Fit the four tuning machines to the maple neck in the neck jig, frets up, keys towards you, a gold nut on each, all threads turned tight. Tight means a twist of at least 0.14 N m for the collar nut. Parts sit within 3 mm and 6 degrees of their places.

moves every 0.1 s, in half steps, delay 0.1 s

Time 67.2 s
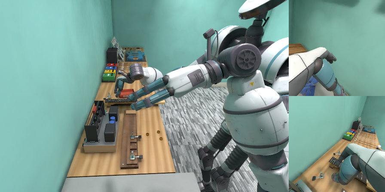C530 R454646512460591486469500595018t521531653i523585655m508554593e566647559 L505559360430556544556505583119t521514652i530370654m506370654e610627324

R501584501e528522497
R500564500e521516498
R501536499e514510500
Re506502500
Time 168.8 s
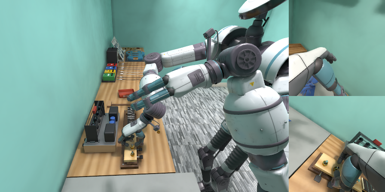C530 R487668413500600501400500494015t524533633i525583635m509554593e519593528 L505559360430556544556505583119t521514652i530370654m506370654e610627324

R509460511500494500500e495474517
R520466522500488500500e496472535
R538480545500480500500e505478564
R553492563500472500500e513486587
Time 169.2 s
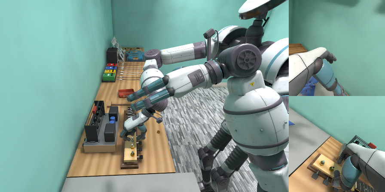C530 R491660416500600501401500488015t524533633i526583635m509554593e518588533 L505559360430556544556505583119t521514652i530370654m506370654e610627324

R561498572499466499500e520486600
R565502574499466499500e524486601
R561500572499466499500e530482601
R562504571500466497500e536484598
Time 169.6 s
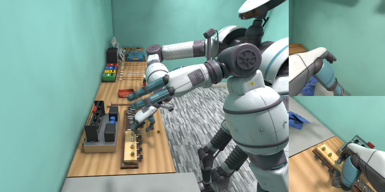C530 R504659431499600500407499464015t524533633i526583635m509554593e522584553 L505559360430556544556505583119t521514652i530370654m506370654e610627324

R562508571499466499500e540484597
R564516572499466499500
R561530572500466497500
R556542568500468497500
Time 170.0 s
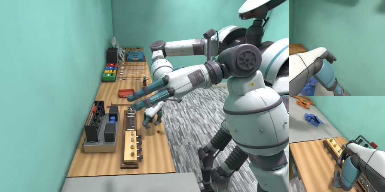C530 R517662446499600500419499441015t524533633i526583635m509554593e531582573 L505559360430556544556505583119t521514652i530370654m506370654e610628324

R548560554499474499500e543510559
R536572540499480499500e533518538
R517568522e519524515
R509558508501496499500
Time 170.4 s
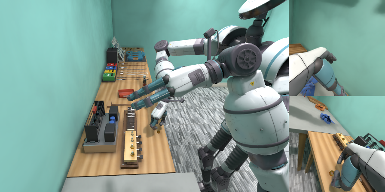C530 R526675457499600499431499428015t524533633i526583635m509554593e540584586 L505559360430556544556505583119t521514652i530370654m506370654e610627324

R500532500
hold
hold
R501500501
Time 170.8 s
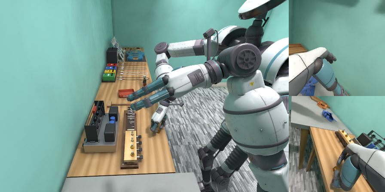C530 R526681457499600500431499427015t524533633i526583635m509554593e541587586 L505559360430556544556505583119t521514652i530370654m506370654e610627324

hold
hold
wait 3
R500502500500502500500
R499506499500506500500
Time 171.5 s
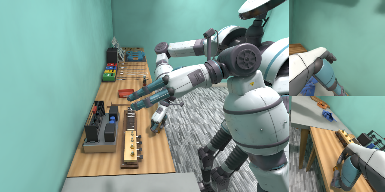C530 R527681457499600500431499427015t524533633i526583635m509554593e541587586 L505559360430556544556505583119t521514652i530370654m506370654e610627324

R499510499500508500500
R500510500500508500500
R500510500
R500510500
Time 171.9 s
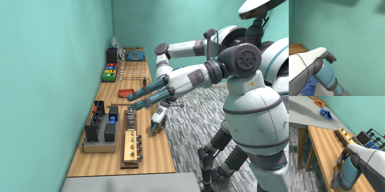C530 R526682457500600500428499431015t524533633i526583635m509554593e541590586 L505559360430556544556505583119t521514652i530370654m506370654e610627324

R500510500
R500508500
R500506500
R501504501
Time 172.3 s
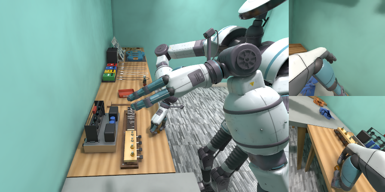C530 R526684457499600500427499431015t524533633i526583635m509554593e542591585 L505559360430556544556505583119t521514652i530370654m506370654e610627324

R501504501
R500504500
R500500500
hold
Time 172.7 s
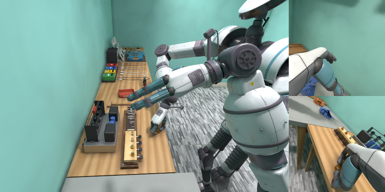C530 R526685457499600500427499431014t524533633i526582635m509554593e542592585 L505559360430556544556505583119t521514652i530370654m506370654e610627324

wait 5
Rt500504500i500496500
R500500500500498500500t500505500i501495500
R500500500500496500500i501495500
R499500501500494500500i501495500
R500500500500494500500i500495500
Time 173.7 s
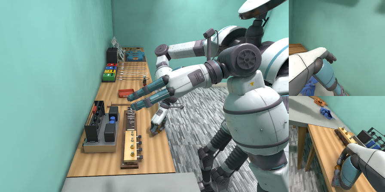C530 R526685457499600500428499430008t524538633i526578635m509554593e542591585 L505559360430556544556505583119t521514652i530370654m506370654e610627324

R500500500500496500500t500502500i500495500
R500500500500496500500t500499500i500500499
R500500500500496500500t500501499i500499499m500500498
R500500500500494500500t501503498i501497498m500499496
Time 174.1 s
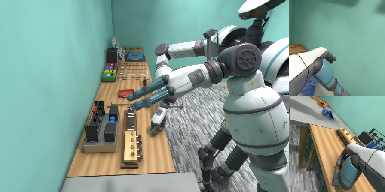C530 R526685457499600500431499428006t524538633i527574636m509554593e542590586 L505559360430556544556505583119t521514652i530370654m506370654e610627324

R500498500i501496498
R500482500500498500500t500505498i501494498m500500496
R497464497m500500496
R487444490500498500500m500500496e487464499
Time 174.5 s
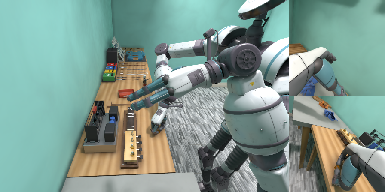C530 R526683457499600500433499426005t525538632i527574635m509554588e542589586 L505559360430556544556505583119t521514652i530370654m506370654e610627324

R476434479500496500500t501506499m500500496e479454490
R455436463500492500500m500500496e468452472
R438448449500490500500m500500496e460454455
R427464440501490499500e454460444
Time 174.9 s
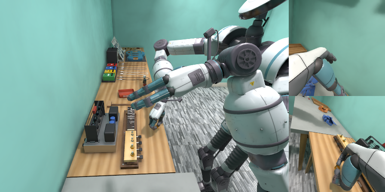C530 R521670453499600500436499424004t524539633i527573635m509554583e537580584 L505558360430556544556505583119t521514652i530370654m506370654e610627324

R425476436500488497500t500505498m500501498e455466437
R422488436500488500500e458472434
R421494435499488501500m500502498e462476430
R422498436499488501500e465480430
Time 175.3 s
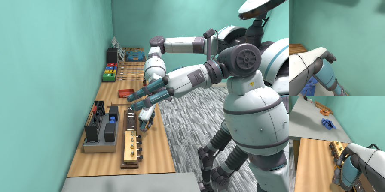C530 R505665440500600500442500418004t524539633i527573635m509555580e528572571 L505559360430556544555505583119t521514652i530370654m506370654e610627324

R427498440499488501500e469480431
R440502450500490500500
R453500463499494501500
R474500481
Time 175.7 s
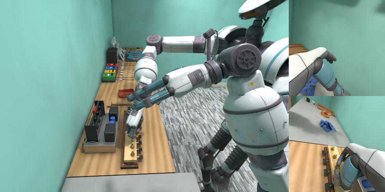C530 R490664427500600500450500414005t524539633i527574635m509556578e520568555 L505559360430556544555505583119t521514652i530370654m506370654e610627324

hold
hold
R501500501
hold
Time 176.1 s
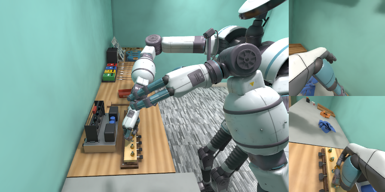C530 R486664425499600500451499413005t524539633i527574635m509556578e520568553 L505559360430556544556505583119t521514652i530370654m506370654e610627324

hold
hold
hold
hold
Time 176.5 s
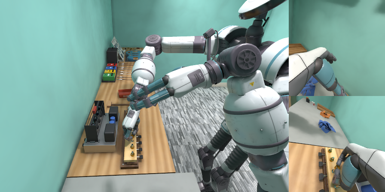C530 R486664424499600500451499413005t524539633i527574635m509556578e520568553 L505559360430556544556505583119t521514652i530370654m506370654e610627324

R500502500500498500500
R499506501
R497508500501498499500
R500510500
R501510499
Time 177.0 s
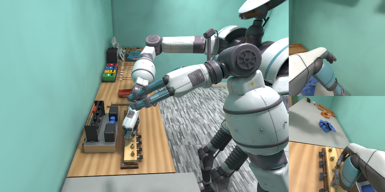C530 R486666425499600500452500413005t524539633i527574635m509556578e519568552 L505559360430556544556505583119t521514652i530370654m506370654e610627324

R503512500
R500510500
R500510500
R500512500
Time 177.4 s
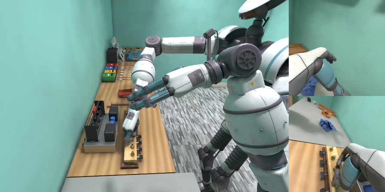C530 R486668425500600500452500412005t524539633i527574635m509556578e519570552 L505559360430556544556505583119t521514652i530370654m506370654e610627324

R500512500
R500512500
R500510500
R500506500
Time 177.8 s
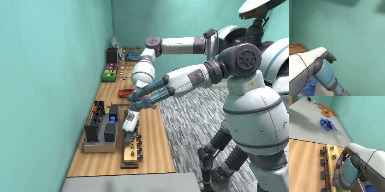C530 R486670425500600500452500412005t524539633i527574635m509556578e520571552 L505559360430556544556505583119t521514652i530370654m506370654e610627324

R500504500e499496496
hold
hold
R500504500
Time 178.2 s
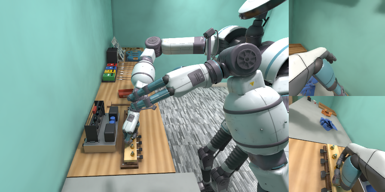C530 R486671425500600500452500412005t524539633i527573635m509556578e519571551 L505559360430556544556505583119t521514652i530370654m506370654e610627324

hold
hold
R501504501501516501500
R501504501501536501500
R501504501501558501500
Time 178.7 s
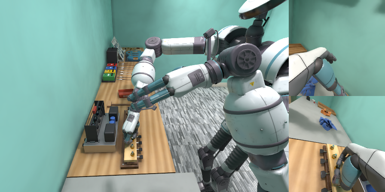C530 R486671425499600501448500415005t524539633i527574635m509556578e520573551 L505559360430556544556505583119t521514652i530370654m506370654e610627324

R501504501501576501500e507560487
R501506501501588501500
R501506501501592501500e498554448
R501504501501582501500
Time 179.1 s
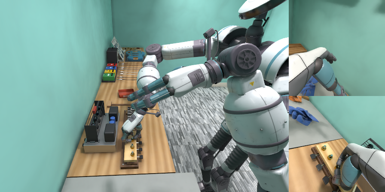C530 R486671425500600501412500452005t524539633i527574635m509556578e521585549 L505559360430556544556505583119t521514652i530370654m506370654e610627324

R501504501503562503500
R501504501503534503500e498514465
hold
R500504500
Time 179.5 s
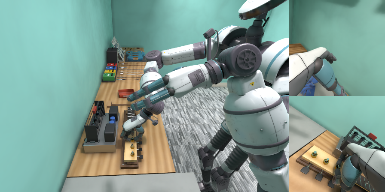C530 R487671425500600500400500495005t524539632i527574635m509556578e521592540 L505559360430556544556505583119t521514652i530370654m506370654e610627324

hold
R500500500500500500500
hold
hold
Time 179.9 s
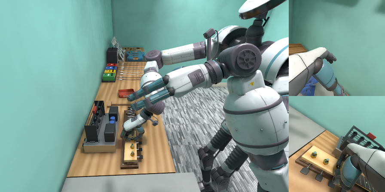C530 R487671425499600500400499496005t524539633i527574635m509556578e521591540 L505559360430556544556505583119t521514652i530370654m506370654e610627324

hold
R500504500t501504499
R499504499501498499500t500502500i500498499
R499504499501496499500t500499500i500501500
R501504499500494500500
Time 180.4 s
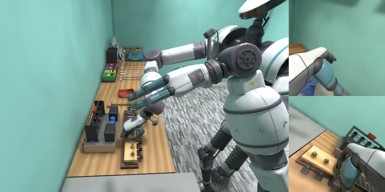C530 R487671425500600501400500495006t524539633i527574635m509556578e521591540 L505559360430556544556505583119t521514652i530370654m506370654e610627324

R517504491t500499500i500501500
R528502485t500499500i500501500
R520500494t500497500i500501500
R504502513t500495500i499504499m500499503
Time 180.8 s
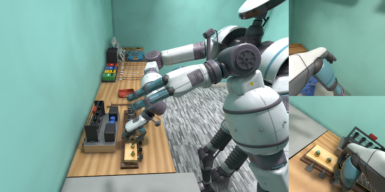C530 R490672423499600501400499493009t524538633i526579636m509556578e521592539 L505559360430556544556505583119t521514652i530370654m506370654e610627324

R503504525t500497500i499504499m500498508e503494520
R503504528t500499500m500498509
R478502517m500499509
R455502504t501501501m500500506
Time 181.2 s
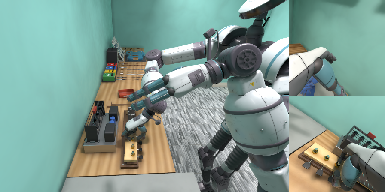C530 R490672428499600501400499493014t524534633i525584635m509554587e521591542 L505559360430556544556505583119t521514652i530370654m506370654e610627324

R467500488m500501504
R495500476i500499500m500501502e492496476
R501500470
R498500470i500499500m500500501
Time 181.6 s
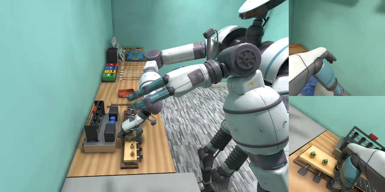C530 R485672425500600501400500493016t523533634i526583635m509555592e521591540 L505559360430556544556505583119t521514652i530370654m506370654e610627324

R520500486t502503499
R544502503t502504499
R534500516t501502499
R509502522t499500500e503494517
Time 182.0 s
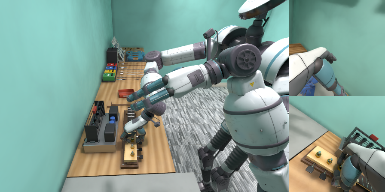C530 R490672423499600501400500493013t525535633i526582635m509555592e520592538 L505559360430556544556505583119t521514652i530370654m506370654e610627324

R500504525t499499500
R500502525i500497499
R479502516
R456500502i500496499
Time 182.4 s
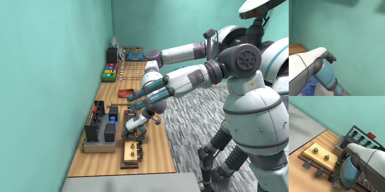C530 R489672428500600501400500493013t524535633i525583635m509555593e521591542 L505559360430556544556505583119t521514652i530370654m506370654e611627324

R469500486i500498500
R495500476i500500501e492498476
R501502470e492498470
R499500472i500501500
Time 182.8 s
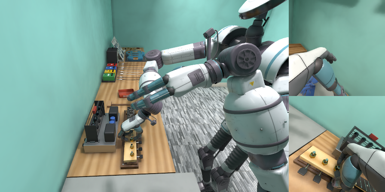C530 R485672425500600501400500493014t523534633i526581635m509555593e521591540 L505559360430556544556505583119t521514652i530370654m506370654e610627324

R520500486t502502500
R544504503
R533502515
R509502522
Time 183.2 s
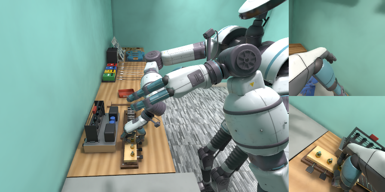C530 R490672423499600501400500493013t524535633i526582635m509555592e520592538 L505559360430556544556505583119t521514652i530370654m506370654e610627324

R502502527t500499500e502492521
R502504527
R479502516i500497499
R456502502i500496499
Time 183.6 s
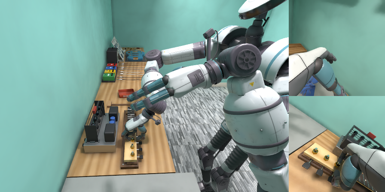C530 R489672427499600501400500493014t524535633i526584635m509555593e521591542 L505559360430556544556505583119t521514652i530370654m506370654e610627324

R467500488
R495500476i500500501e495496476
R501500470t501502499i500501500
R498500470i500501500
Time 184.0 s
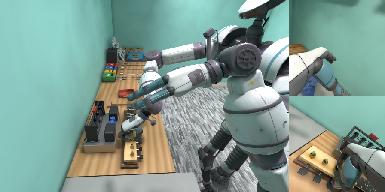C530 R485672425500600501400500493014t523533634i526581635m509555593e521591540 L505559360430556544556505583119t521514652i530370654m506370654e610627324

R521502487t502503499
R544500503
R531500516t501501500e502500513
R509502522
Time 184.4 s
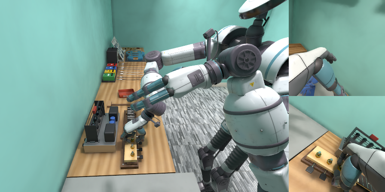C530 R490672423499600501400500493012t524535633i526582635m509555592e521592538 L505559360430556544556505583119t521514652i530370654m506370654e611627324

R502502527t500499500
R508504527
R509502517i500496499
hold
